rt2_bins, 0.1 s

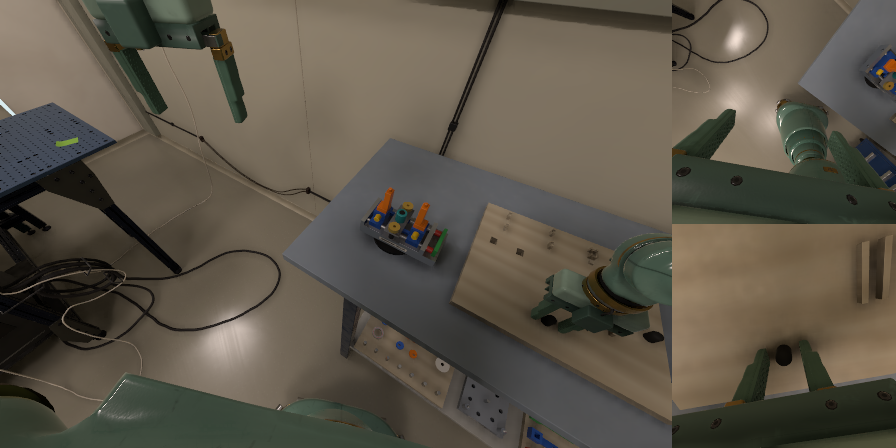R 386 -367 30, 0 0 -100, -38 -93 0, 36. L 444 259 358, 0 0 -100, 0 -100 0, 110. Base. Camera 162 14 514, 61 12 -78, 19 -98 0

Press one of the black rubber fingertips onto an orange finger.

0 128 128 128 128 128 128 254 128 128 128 128 128 128 0 128 128 128
